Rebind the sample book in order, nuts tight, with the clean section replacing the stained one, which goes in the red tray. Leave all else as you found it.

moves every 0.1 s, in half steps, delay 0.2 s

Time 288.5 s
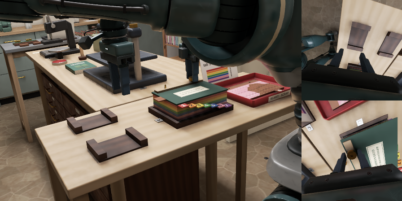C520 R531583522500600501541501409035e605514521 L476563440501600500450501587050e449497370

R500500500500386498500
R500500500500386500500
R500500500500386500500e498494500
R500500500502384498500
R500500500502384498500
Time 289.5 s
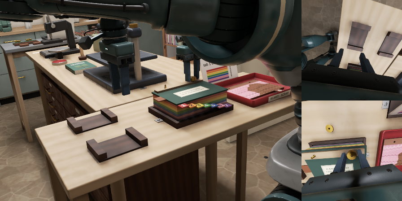C520 R531583522499600501572500570035e606513521 L476563440501600500450501587050e449497370

R500500498502384498500
R500500500500384500500
R500500500500386498500
R500500502500386498500
R500500500500386498500
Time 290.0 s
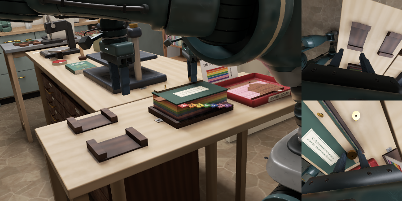C520 R531583522499600501477499597035e605513521 L476563440501600500450501587050e449497370

R500500500500386500500
R500500500500386500500
R500500500502384500500e498494500
R500500500502386498500
R500500500502386498500
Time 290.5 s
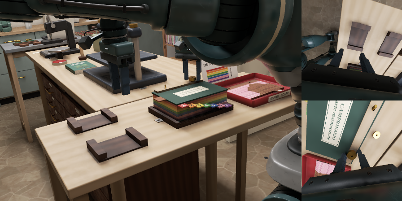C520 R531583522499600500405499531035e606513521 L476563440501600500450501587050e449497370

R500500500500386498500
R500500500500388498500
R500500500500402498500
R500500500500424498481
R500500500500454500500
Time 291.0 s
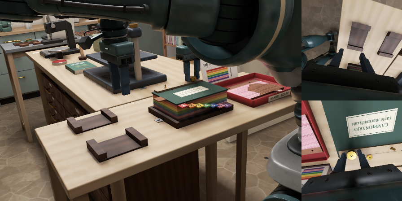C520 R531583522499600501424500435035e605512521 L476563440501600500450501587050e449497370

hold
R500500500500520500500
R500500500500554500500e500496500
R500500500500586502500
R500500500500606502500
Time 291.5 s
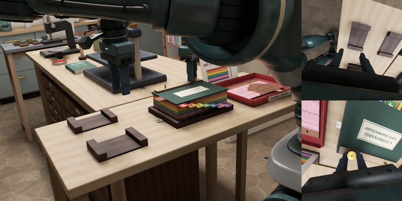C520 R531583522500600501448501414025e605513521 L476563440501600500450501587050e449497370

R500500500500614502500
R500500498500616502500e500498500
R500500498500616502500
R500500498501616504500
R500500500501616504500
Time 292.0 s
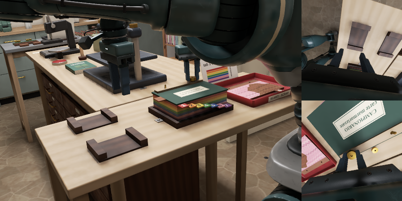C520 R531583522500600501401500488025e605512521 L476563440501600500450501587050e449497370

R500500500501616504500e506496501
R500500500501616504500
R500500500501616504500
R500500500501618504500
R500500500501618504500
